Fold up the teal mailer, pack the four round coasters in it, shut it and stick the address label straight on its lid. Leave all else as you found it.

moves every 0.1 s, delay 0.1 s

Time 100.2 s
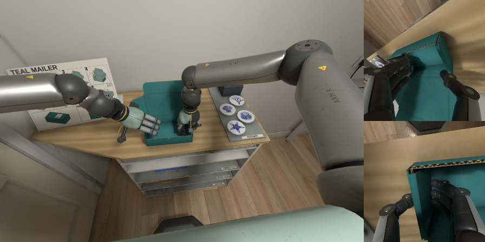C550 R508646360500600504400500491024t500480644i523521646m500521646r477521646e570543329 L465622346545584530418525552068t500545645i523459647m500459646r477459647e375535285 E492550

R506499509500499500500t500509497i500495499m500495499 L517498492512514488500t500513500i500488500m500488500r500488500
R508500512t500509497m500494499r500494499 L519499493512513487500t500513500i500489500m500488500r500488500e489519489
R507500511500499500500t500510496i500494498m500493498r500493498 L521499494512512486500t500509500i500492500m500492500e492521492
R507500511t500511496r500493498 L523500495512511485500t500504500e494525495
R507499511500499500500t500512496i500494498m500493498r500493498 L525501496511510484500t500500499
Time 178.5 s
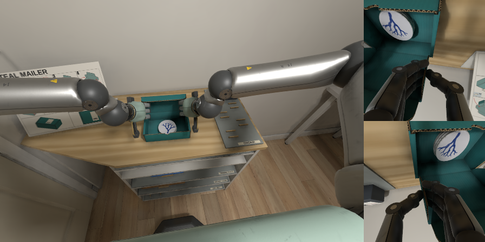C550 R506617369475572565404489475000t500491643i523504645m500506647r477507646e595540320 L456617363511572569401510505000t500510643i523500645m500495647r477493646e381537291 E492550

R517495506499470490500i500501500 L482496501497530509500
R518497506499470491500t500500499i500501500m500501499r500500499e524498482 L481497501497530509500t500501500i500498500m500500499r500500499e484497480
R520498506500471491500t500499499i500503500m500502499r500500499e518496485 L478498501497530509500t500501499i500497500m500499499r500500499e489496485
R529498503496485496500t500494500i500508501m500506500r500504499e518498485 L471498496494515502500t500506500i500493501m500493500r500496499e489499484
R540499498488504502500t500488501i500513502m500514500r500508499 L462498489489495494500t500512500i500485501m500487499r500491498e486501479
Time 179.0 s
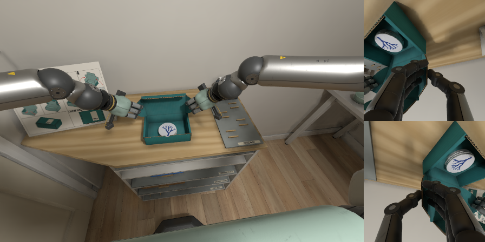C550 R514616372458579544431503428003t500488643i523505644m500509646r477512647e611539310 L447616364532580551418496557003t500513644i523498645m500493647r477489647e370536279 E492550

R537498499482518507500t500485501i500515501m500514500r500513498 L465498491485482489500t500515501i500481501m500485500r500486499e491502486
R526497507479524509500t500485501i500515501m500514500r500516498 L474497500481476487500t500514501i500483501m500486500r500484499
R515499514477526509500t500486501i500514501m500512500r500513500 L483497510480474486500t500513501i500484501m500487501r500487501
R508500517476527509500t500491501i500510501r500508501 L488498515479473486500i500488500m500491500
R503498516476527509500t500496500r500503501 L493498515479473486500i500492500
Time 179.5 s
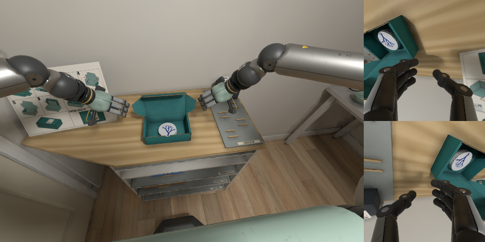C550 R530615375458586529415473456036t500472645i523524646m500526646r477528645e616540305 L431615364535586537407527526036t500529645i523477647m500475647r477473646e366537275 E492550

R499497514477526509500t500499500i500503500r500500501 L498497514480473486500t500502500
R495496513477526509500 L502497514480473486500t500499500
R491497513477526510500e479503517 L506496515480474486500e518503523
R486498514477527510500 L511497516480474485500e520505524
R481498513477527509500 L516498516480473485500
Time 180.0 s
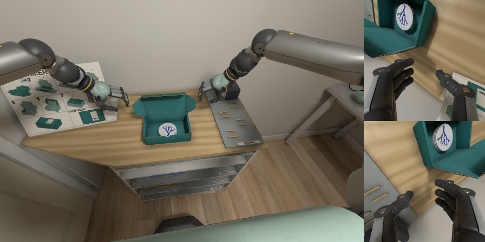C550 R529614382452587512415451519045t500468645i523530647m500530646r477531647e607541313 L431614372544587521421549463045t500533645i523470646m500470646r477469646e374539285 E492550

R471498508478525509500 L526499514481474487500
R462498503481522508500 L537498512483478488500
R470498499488515505500 L530498507489485492500
R487498498495507502500 L513498501
L502498498500499499500
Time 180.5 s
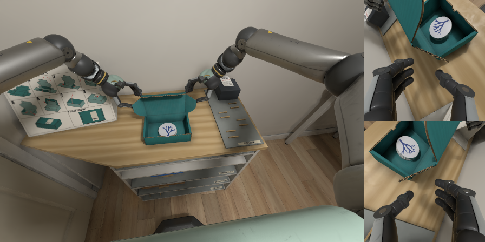C550 R513613386443582503441457568045t500468645i523530647m500531646r477531647e596547320 L445613378555582514457543421045t500532645i523470646m500470646r477469646e383544294 E492550

hold
hold
R499499496 L501499496
R497499490 L504499491
R497498486 L506498488
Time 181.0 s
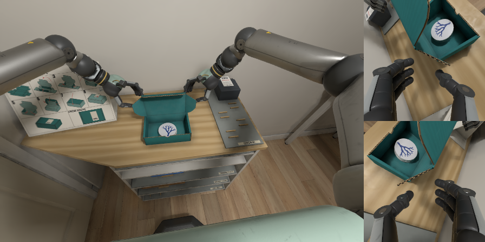C550 R513613386443582503442457570045t500468645i523530647m500531646r477531647e596547320 L446613378556582515458543420045t500532645i523470646m500470646r477469646e383545294 E492550

R497498485501501501500 L507498487500499500500
R497499486500502501500 L505499488500497500500
R497500487499504500500 L505500489499495500500
R497500489499507500500 L504500490499493500500
R498500489499510500500 L504501491499491500500
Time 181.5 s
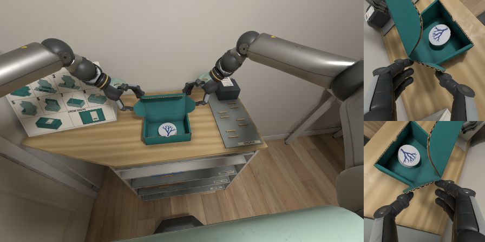C550 R511613379443582505445457571045t500468645i523530647m500531646r477531647e601549317 L449613373555582517461543418045t500532645i523470646m500470646r477469646e378546291 E492550

R497501489499510500500 L506501491499491499500
R496501489499508500500e502501498 L507501491499494499500e496501496
R494502490499505500500 L508501492499497500500
R491502490 L510502492
R490502490500500501500 L512502493501500500500
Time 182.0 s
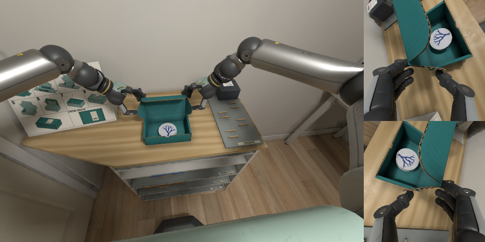C550 R509614374444582512456459580045t500468645i523530647m500531646r477531647e605550315 L452614369553582522472541413045t500532645i523470646m500470646r477469646e375548287 E492550

R490501490501499501500 L512501493502501499500
R491500489503498502500 L510500492504502499500
R492499488506498502500 L508499490506502499500
R495498490505498502500 L507499491505502499500i500501500
R498498495
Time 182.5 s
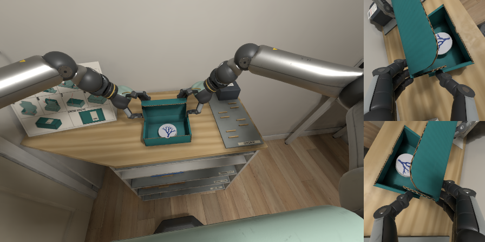C550 R504615369443581515456454577046t500467645i523531647m500531646r477531647e606552314 L457615365554580525470546416045t500533645i523469647m500470646r477469646e373550285 E492550

hold
Rt500502500
Ri500498500 Li500502500
R500501496501500500500 L501501497501501500500
R502505489505499501500 L501506490505503500500
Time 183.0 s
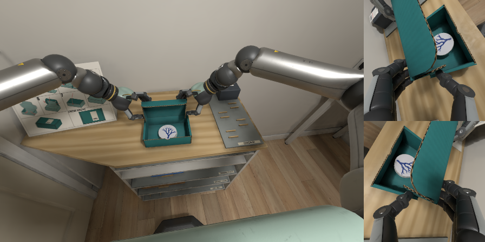C550 R504615369442580515455453576046t500467645i523531647m500531646r477531647e607553314 L458615364554580526470548417045t500533645i523468647m500470646r477469646e373550285 E492550

R503509483508497503500t500502500i500498499 L500511484509505499500t500499499
R504512480510495503500t500502500 L500514481511505499500i500503500
R503514482511495503500 L500515482512506499500
R504515485512495504500 L498515485512506499500
R508515488511495503500i500498500 L494515488510505499500
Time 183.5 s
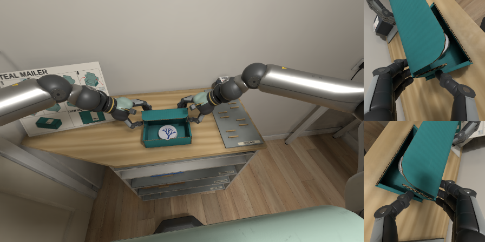C550 R505620361437574523453440565045t500468645i523531646m500531646r477531647e615558307 L458620357558574534464561429044t500532644i523468647m500470646r477469646e366556277 E492550

R513512491507496502500 L489512489507503499500
R516511492504498501500e512503486 L486511489505502500500t500500501
R514512491t500499500e511500488 L488512489i500504499
R510514490i500496500 L492513488
R506517489 L497516488i500505498
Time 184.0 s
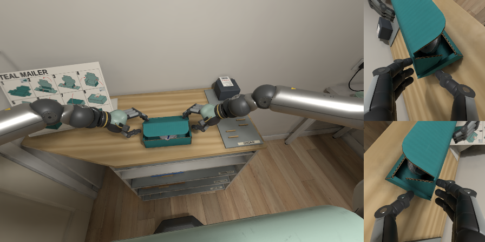C550 R511628357433569528451431554044t500469645i523532647m500531646r477531647e623561298 L453627352561569539461569439044t500532645i523468647m500470646r477469646e361560267 E492550

R503515491 L500516491
R501509495i500495499 L500510494i500505499
Li500505499
hold
hold
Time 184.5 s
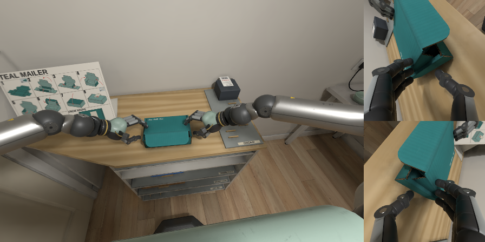C550 R512634353433569528451431554045t500468645i523531647m500531646r477531647e624563296 L452633348561569539461569439044t500532645i523469646m500470646r477469646e360563264 E492550

R499486505 L500485505i500505499
R499473511499501500500 L500472511498499500500e503486510
R502471515494503499500i500499500 L496470514493497500500i500502500
R508475516489505497500i500502500 L490474515489495501500i500499501
R518482514490504497500 L480482511490495501500i500497501
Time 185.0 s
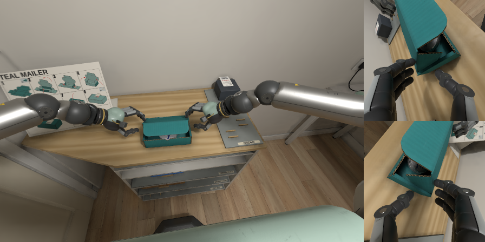C550 R513624359435571526453435560045t500468645i523528646m500531646r477530647e623560299 L450624353560572536463564433044t500532645i523473646m500470646r477469646e361558267 E492550

R525488510493503497500 L472488505495499501500i500497501
R516487500491501495500 L477495497508511503500
R501482492489499492500 L488498494521523505500
R492480490488498491500 L493501493526528506500
R491481490488498491500e475478523 L493502494526528506500
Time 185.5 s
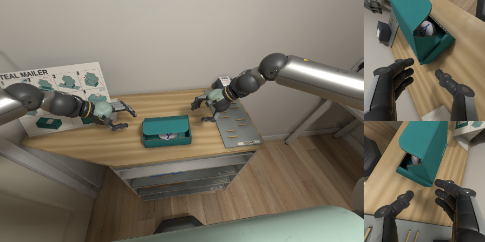C550 R520616360443581513449453572045t500468645i523530646m500531646r477530647e620553302 L440620354562571534447570451044t500532645i523470647m500470646r477469647e359555265 E492550

R490482489488498491500e474479523 L494502495527529506500e497501491
R489483488489499492500 L495502495527529506500e498498496
R487486487491499493500 L496502495527529506500e500499499
R486489486492499494500 L497503494527529507500e501499502
R483491486495499496500 L497503496528529507500
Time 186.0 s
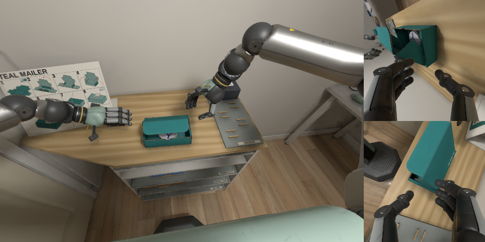C550 R515607354455589496443474578045t500468645i523530646m500531646r477530647e608543313 L438621352572562530432572516044t500532645i523470647m500470646r477469646e358555260 E492550

R483494488497499498500 L498504496527529506500
R491498492 L500506496526529506500
L502506498527529506500
L505508499528530507500
R501499499 L508511501527529507500
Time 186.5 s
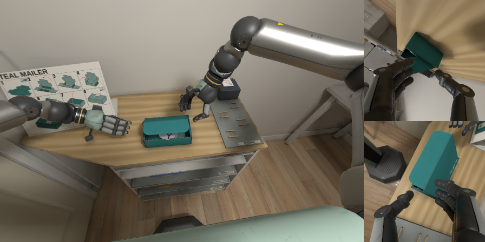C550 R509605349459591490441481579045t500468645i523530646m500531646r477530647e602541317 L437624350581557517458534584044t500532645i523470647m500470646r477469647e360555264 E492550

L517519505524526506500
L523524508519521505500
L517516505512512503500
L507505501
hold
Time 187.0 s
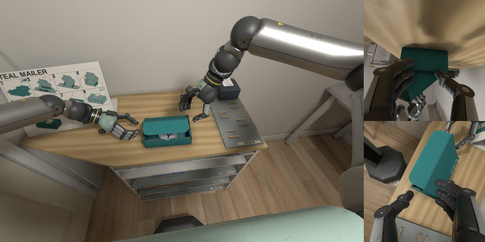C550 R508605349458590490441481579045t500468645i523530646m500531646r477530647e601541316 L445633352581559507492500600044t500532645i523470647m500470646r477469646e367555276 E492550

L500498498500500500500
hold
hold
hold
hold
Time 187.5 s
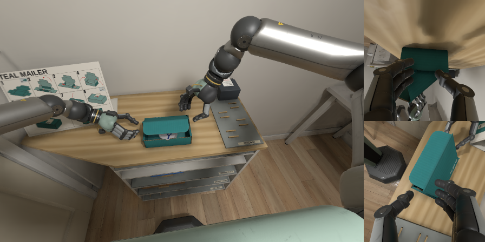C550 R508605349458590490441481579045t500468645i523530646m500531646r477530647e602541317 L445633352581559507492500600044t500532645i523470647m500470646r477469647e367555277 E492550

Lt500504501i500496501m500496501r500496501
Lt500523502i500478502m500479502r500479502
Lt500547495i500460498m500456497r500456497
Lt500559485i500438484m500445489r500445489
Lt500552479i500448480m500448481r500449481
Li500466483m500467483r500468483
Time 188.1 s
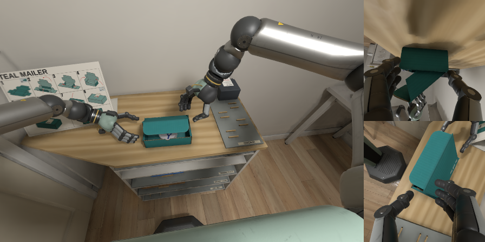C550 R508605349458590490441481579045t500468645i523530646m500531646r477530647e602541317 L445633352581559507492500600118t500568644i523432646m500432646r477431646e367555277 E492550

Lt500518487i500485490m500483488r500483488
Lt500508494
Lt500507494
Lt500504496
R497501497t500497500i500503501m500502500r500503500 L503501499t500498502i500503502m500503502r500503502
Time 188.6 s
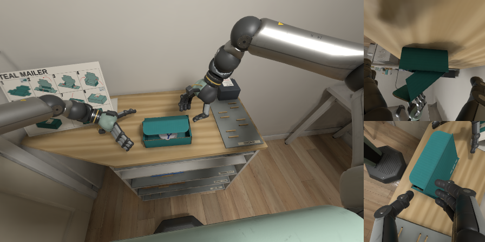C550 R508605349458590490441481579045t500468645i523530646m500531646r477530647e602541317 L445633352581559507492500600126t500601627i523398629m500400630r477399630e367555277 E492550

R490503492t500495500i500506501m500505500r500505500 L511505500t500493506i500507504m500507504r500508504e506502507
R484505489t500495500i500505500 L517510501t500490508i500511506m500510506r500511506e508504513
R481505490500501500500 L519512501t500488510i500511507m500512508r500511508
R479503491 L519511501500500500500t500488509i500511507m500512508r500510507
R478502492 L519510501t500489508i500511508m500511508r500511508
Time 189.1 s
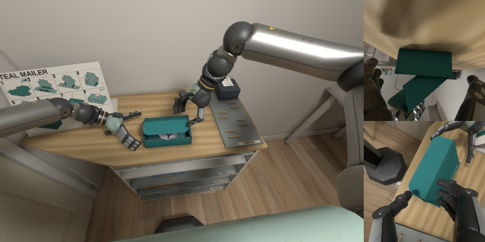C550 R502607346459591490441482579053t500464645i523535647m500535646r477535647e598542319 L451637353580559506492500600126t500594632i523408635m500410636r477409636e369557280 E492550

R478503493 L515509501t500489508i500512508m500511507r500512508
R478503494 L509505500t500489507i500512507m500511505r500513506
R479504495 Lt500488506i500512505m500506504r500508504
R480507497e482501507 Lt500499500i500505502m500501500r500501500
R484511499 Li500503501r500498499
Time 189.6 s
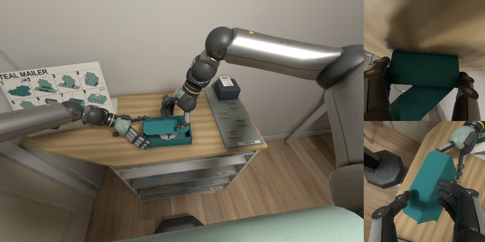C550 R490609343459591491442482579054t500463645i523535646m500535646r477535647e589544323 L457641353581559506492500600126t500581642i523424645m500422644r477424645e372560283 E492550

R493513501500501501500 Lt500498501i500504502m500504502r500501501
R500514502501503501500 Lt500491504i500506503m500506503r500504502
R503516501502505500500 Lt500485506i500509503m500508504r500507503
R503516501503506500500 Lm500508503
R503515503506507501500 L501499499t500487505i500510502m500509503r500507502
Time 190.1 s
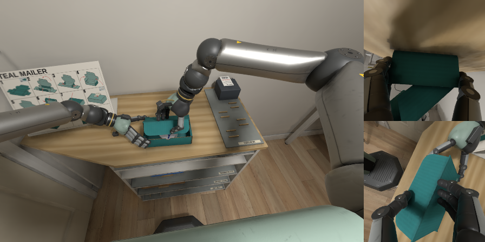C550 R486616344458591493445480581055t500463645i523535646m500535646r477535647e586547325 L457640353581559506492500600126t500579643i523427647m500423645r477425646e372559283 E492550

R502514506506507501500 Lr500506502
R502512509503506501500
R502511510502504500500 Lt500487505m500507503r500504502
R501509508502502500500
R501509503t500502500
